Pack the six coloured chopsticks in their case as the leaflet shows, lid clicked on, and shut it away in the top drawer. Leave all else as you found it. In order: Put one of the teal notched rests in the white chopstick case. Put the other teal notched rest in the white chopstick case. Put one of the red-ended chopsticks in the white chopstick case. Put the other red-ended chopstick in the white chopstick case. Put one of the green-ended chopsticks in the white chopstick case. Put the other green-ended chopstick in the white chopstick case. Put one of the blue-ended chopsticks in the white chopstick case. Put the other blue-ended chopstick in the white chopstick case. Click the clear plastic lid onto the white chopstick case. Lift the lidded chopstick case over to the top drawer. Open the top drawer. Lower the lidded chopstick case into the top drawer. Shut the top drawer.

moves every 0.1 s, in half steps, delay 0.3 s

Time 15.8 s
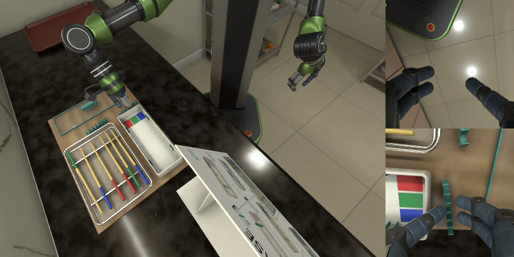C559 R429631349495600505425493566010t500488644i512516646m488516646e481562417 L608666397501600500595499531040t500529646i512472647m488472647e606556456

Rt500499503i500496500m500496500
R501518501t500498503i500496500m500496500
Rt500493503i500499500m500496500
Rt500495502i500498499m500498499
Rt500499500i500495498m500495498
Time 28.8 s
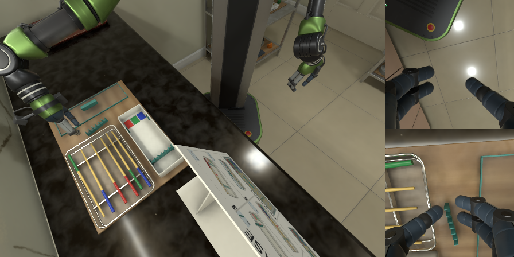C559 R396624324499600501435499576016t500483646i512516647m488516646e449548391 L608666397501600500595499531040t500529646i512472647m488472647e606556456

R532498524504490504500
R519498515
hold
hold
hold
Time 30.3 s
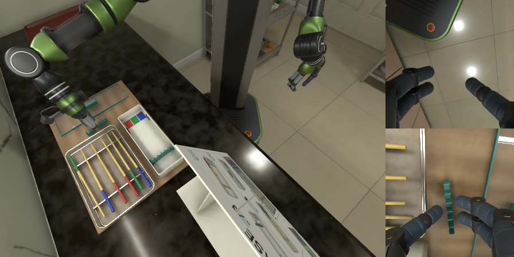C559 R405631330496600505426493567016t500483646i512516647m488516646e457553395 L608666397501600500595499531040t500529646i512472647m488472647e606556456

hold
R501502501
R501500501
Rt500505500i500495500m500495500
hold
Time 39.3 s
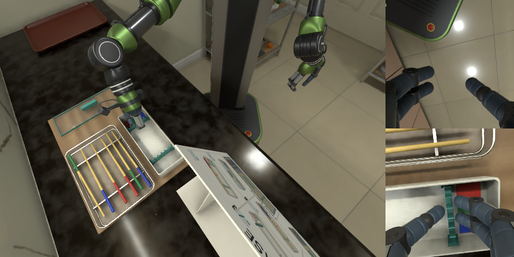C559 R442633332487599496438495578013t500485646i512515647m488514646e485563419 L608666397501600500595499531040t500529646i512472647m488472647e606556456

hold
R500490503t500501500i500499500m500499500
R499478501500498500500
R499462501500494500500
R497452497500484500500
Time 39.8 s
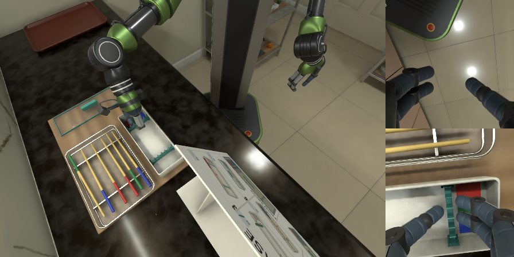C559 R442633332487599496438495578014t500484646i512516647m488515647e485563419 L608666397501600500595499531040t500529646i512472647m488472647e606556456

R494454492501460499500
R489464485501432499500
R482478478503402500500
R480488474503384500500
R478492471502374504500
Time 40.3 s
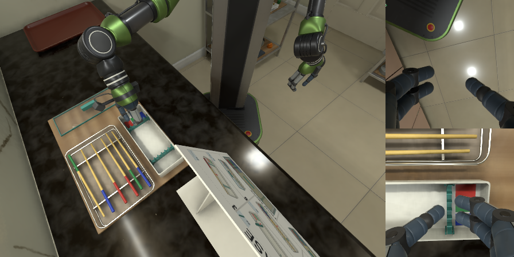C559 R441625331488599495428495569013t500485645i512515647m488514647e484563418 L608666397501600500595499531040t500529646i512472647m488472647e606556456

R478494471498374511500
R480494471490376523500
R482494472484378532500
R485494475483376536500
R483494477487376537500
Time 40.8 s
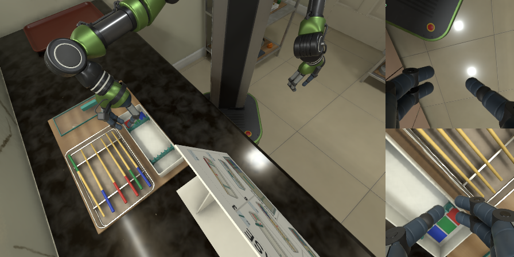C559 R436623325491599486401490491013t500485645i512515647m488514647e474560403 L608666396501600500595499531040t500529646i512472647m488472647e606556456

R483496477496374534500
R482496475507374528500
R482496472521374519500
R480496471533376511500
R480494468541378505500
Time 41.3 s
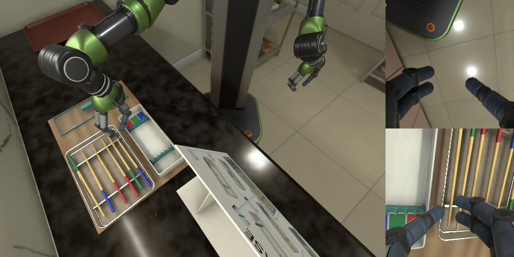C559 R432622319489594467451466420013t500485645i512515647m488514647e473558398 L608666397501600500595499531040t500529646i512472647m488472647e606556456

R480494468544380502500
R480492468534378504500
R480492471520376505500
R480494474507372504500
R480494474500370503500
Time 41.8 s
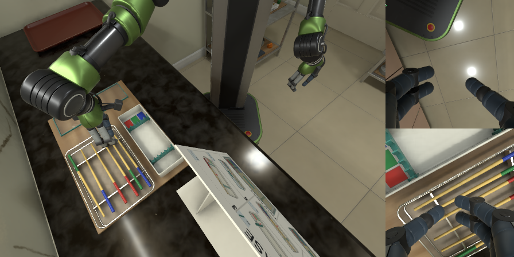C559 R428622312506599489537487408012t500485645i512515647m488514647e468551382 L608666396501600500595499531040t500529646i512472647m488472647e606556456

R480496474497368503500
R480496471494368503500
R480500471493374502500
R479504473493382502500
R483512477494398500500
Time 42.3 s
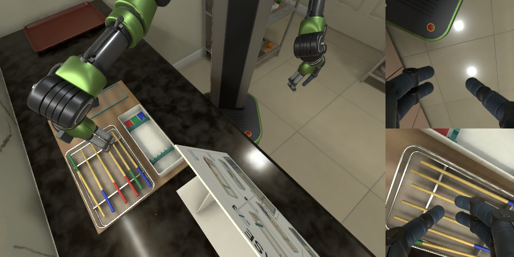C559 R424621306508600502597492476012t500485645i512515647m488514647e469550379 L608666397501600500595499531040t500529646i512472647m488472647e606555456

R486518482494416500500
R491518489496440499500
R495516493496460499500
R497508497496478499500
hold
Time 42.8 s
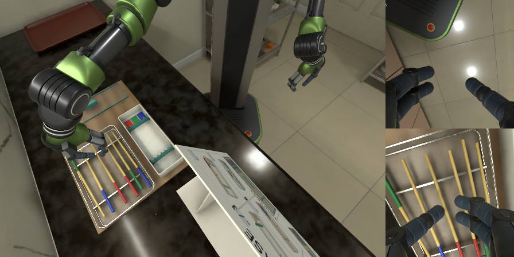C559 R420623301506600505585492552012t500485645i512515647m488514647e469552384 L608666397501600500595499531040t500529646i512472647m488472647e606556456

R501500501
hold
hold
hold
R501502501
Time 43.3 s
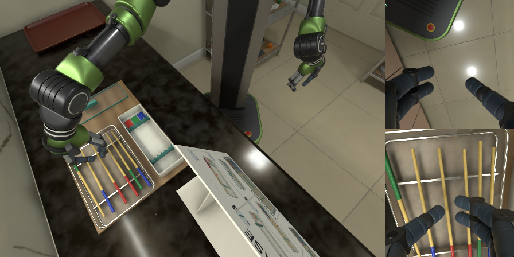C559 R419625300505600504577493563012t500485645i512515647m488514647e468552384 L608666397501600500595499531040t500529646i512472647m488472647e606556456

R500508500
R499516499
R497522500500498500500
R497524500
R499524501500498500500
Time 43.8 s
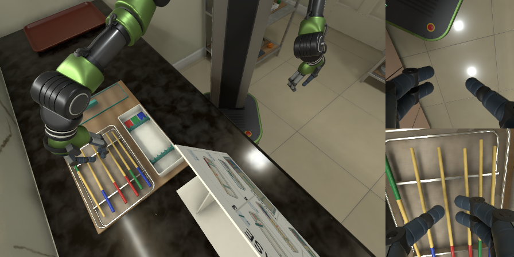C559 R419626300506600504578493563012t500485645i512515647m488514647e468552384 L608666397501600500595499531040t500529646i512472647m488472647e606556456

R500520500
R501518501
R501512501
R501508501
hold
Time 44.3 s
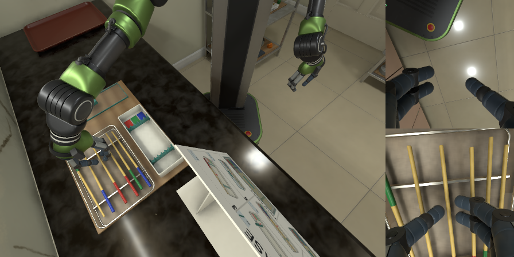C559 R418631299506600505577493564012t500485645i512515647m488514647e467551382 L608666397501600500595499531040t500529646i512472647m488472647e606556456

hold
hold
Rt500504500i500495500m500496500
Rt500505500i500494500m500495500
Rt500505500i500494500m500495500
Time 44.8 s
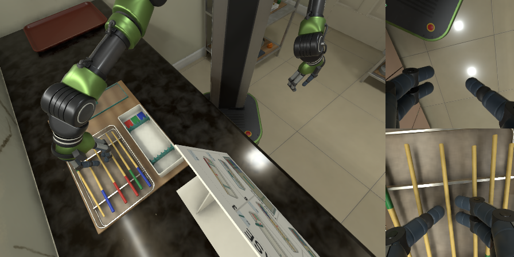C559 R418633299506600505577493564012t500485645i512515647m488514647e466551382 L608666397501600500595499531040t500529646i512472647m488472647e606556456

Rt500505500i500494499m500495500
Rt500501500i500497499m500494500
Rt500503499i500497499m500498499
Rt500506497i500495498m500496498
hold
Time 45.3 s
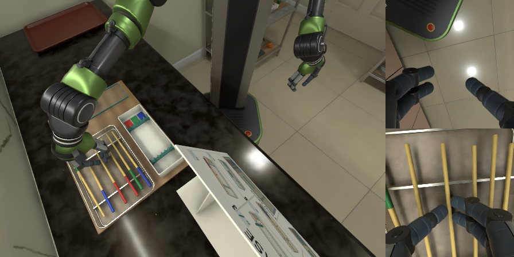C559 R418633299506600505577493564003t500489646i512509647m488509647e466551382 L608666397501600500595499531040t500529646i512472647m488472647e606556456

Rt500507497i500494498m500495498
hold
hold
R501490501
R500480503
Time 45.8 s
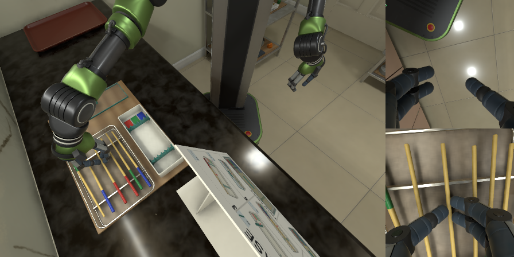C559 R418633299506600505577493564002t500490645i512509647m488509647e466551382 L608666397501600500595499531040t500529646i512472647m488472647e606556456

R500464503
R503452503500506500500
R510450504503522497500
R517456505505544494500
R527470506508572488500
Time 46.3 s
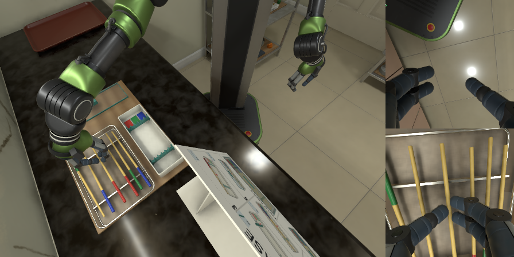C559 R418629299506600504577493563001t500490645i512509647m488509647e467551383 L608666397501600500595499531040t500529646i512472647m488472647e606556456

R533480506508594485500
R539490508506608481500
R540494510505612480500
R540496512502614480500
R542496514499616480500
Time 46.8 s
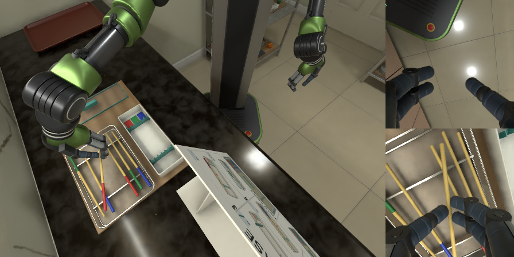C559 R423622300515599504596485524001t500490645i512509647m488509647e468550381 L608666397501600500595499531040t500529646i512472647m488472647e606556456

R542494514495616479500
R543494512491616481500
R543496512488616484500
R546498515487616485500
R547496513482614487500
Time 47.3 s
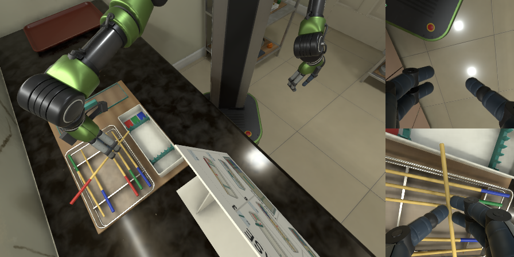C559 R432622302525595484579470446001t500490645i512509647m488509647e467549378 L608666397501600500595499531040t500529646i512472647m488472647e606556456

R547496513480614490500
R549496512478614494500
R549496512480616498500
R550496511480616501500
R549498512479612502500
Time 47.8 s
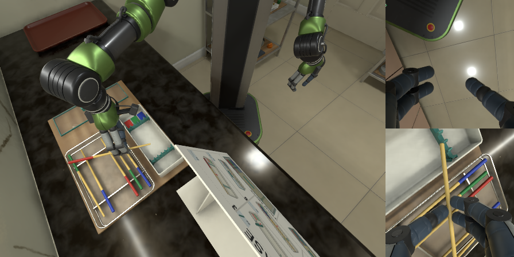C559 R442621303508590457510456411001t500490645i512509647m488509647e473555389 L608666397501600500595499531040t500529646i512472647m488472647e606556456

R547502511479600500500
R542506511478584494500
R533508508481558491500
R523510507484536491500
R513506507490516493500
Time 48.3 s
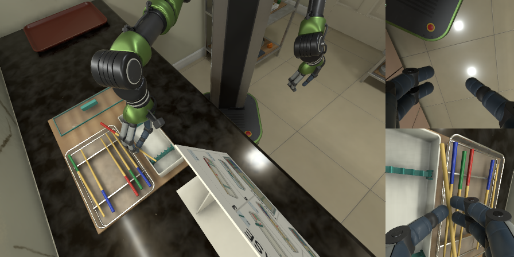C559 R451621305469582453446444438001t500490645i512509647m488509647e482560403 L608666397501600500595499531040t500529646i512472647m488472647e606556456

hold
hold
Rt500506498m500494497
hold
hold
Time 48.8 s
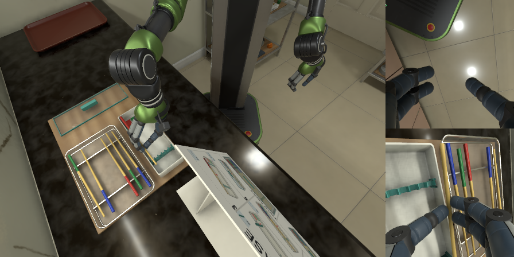C559 R455622306463580453431442456001t500490645i512509647m488509647e484562408 L608666397501600500595499531040t500529646i512472647m488472647e606556456

R501504501
R501508501497500500500
R501516501497502500500
R500520503
R502522504
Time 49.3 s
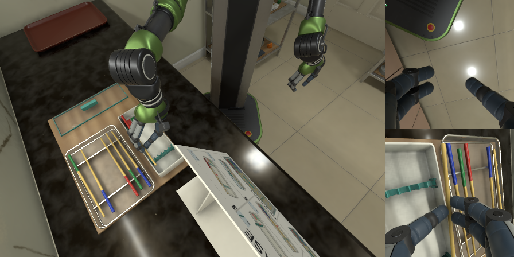C559 R455623306463580453431442456001t500490646i512509647m488508647e484562408 L608666397501600500595499531040t500529646i512472647m488472647e606556456

R501520501
R501514501
R501508501t500505498i500496498m500496498
R500504503t500502500i500499500m500499500
R500502503t500499500i500501500m500501500
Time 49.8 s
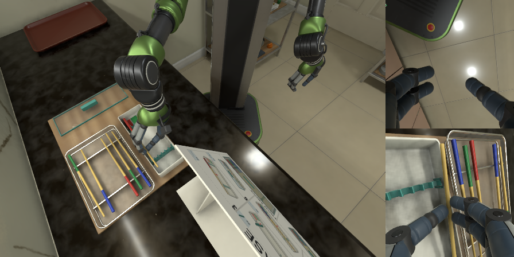C559 R455627306462580453431442457001t500490646i512508647m488508647e484562408 L608666397501600500595499531040t500529646i512472647m488472647e606556456

Rt500498500i500502500m500502500
Rt500497500i500503500m500503500
Rt500496500i500505500m500504500
hold
Ri500503499
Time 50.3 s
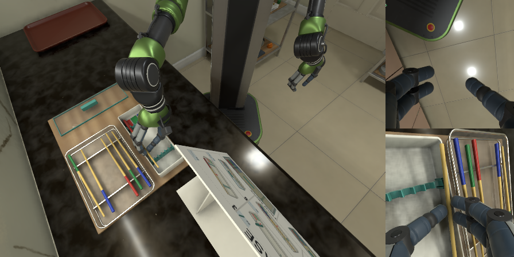C559 R455628306462580453431442457005t500488646i512510647m488510647e484562408 L608666397501600500595499531040t500529646i512472647m488472647e606556456

hold
hold
hold
hold
R499490501500498500500
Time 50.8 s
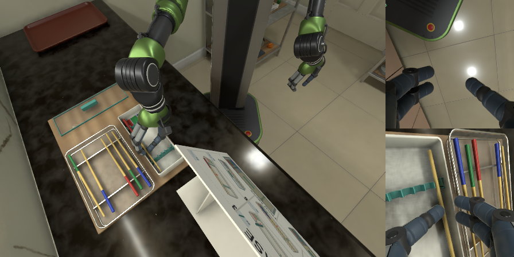C559 R455628306462580453431442457013t500484646i512514647m488514647e484562408 L608666397501600500595499531040t500529646i512472647m488472647e606556456

R497482503500492500500
R490474502504472498500
R479474502510448495500
R467476500514416494500
R457484499520394493500
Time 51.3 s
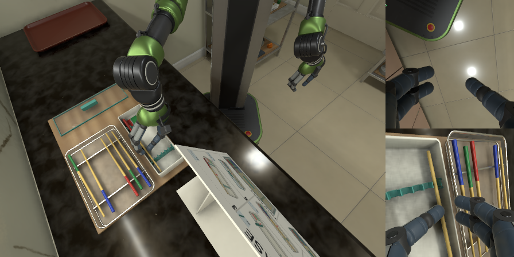C559 R455626306464580452432442455013t500484646i512515646m488514647e484562408 L608666397501600500595499531040t500529646i512472647m488472647e606556456

R453490498522378496500
R452492496524374500500i500499500
R455492496526372505500
R456492498523370510500
R459492498522370515500
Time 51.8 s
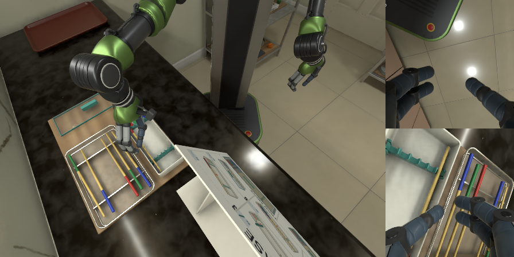C559 R448623306501586450476451416013t500484646i512515646m488514647e478559400 L608666397501600500595499531040t500529646i512472647m488472647e606556456

R459492498518370519500
R460490496514370523500
R462492497510370525500
R462492497504370525500
R463492496498370526500
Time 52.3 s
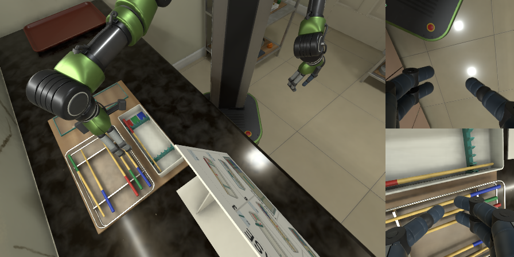C559 R439622305529594480560467428012t500484646i512514646m488514647e469552382 L608666397501600500595499531040t500529646i512472647m488472647e606556456

R463494499494372524500
R465498500490376523500
R466508501488388519500
R470516500486404515500
R477520501488432510500
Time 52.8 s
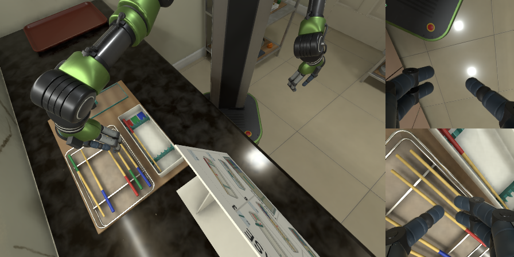C559 R430621305517598506598482509012t500484646i512514646m488514647e470551381 L608666397501600500595499531040t500529646i512472647m488472647e606556456

R486520501492456506500
R493514502494478503500
hold
hold
hold
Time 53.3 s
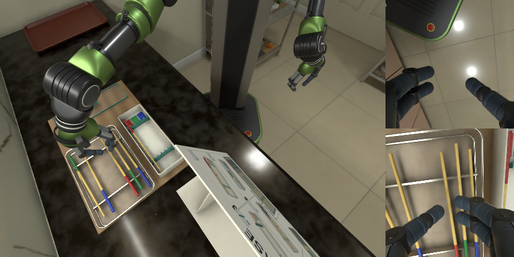C559 R424624305505600506578492562012t500484646i512514646m488514647e472555389 L608666397501600500595499531040t500529646i512472647m488472647e606556456

R501502501
R500508500
R500516500
R500522500499498499500
R499524501
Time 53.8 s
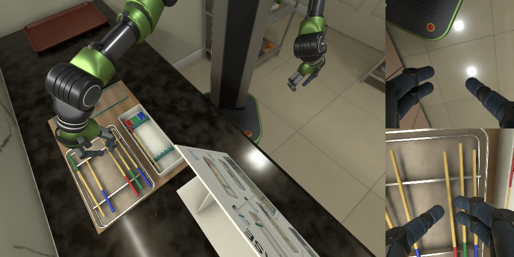C559 R424625304505600505577493564012t500484646i512514646m488514647e472556390 L608666397501600500595499531040t500529646i512472647m488472647e606556456

R499524501
R500520503
R501518501
R501514501
R501508501
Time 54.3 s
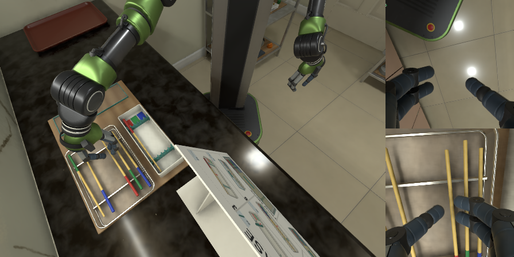C559 R424630304506600504576493564012t500484646i512514646m488514647e471555389 L608666397501600500595499531040t500529646i512472647m488472647e606556456

R501504501
hold
hold
Rt500506499i500496500m500495499
Ri500495500m500494499
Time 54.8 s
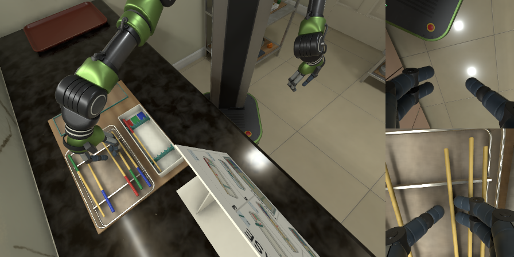C559 R424633304506600504576493564012t500484646i512514646m488514647e471555388 L608666397501600500595499531040t500529646i512472647m488472647e606556456

Rt500506500i500495500m500495500
Rt500505500i500495500m500496500
Rt500501500i500499500m500499500
Rt500504497i500497498m500497498
Rt500505497i500496498m500496498
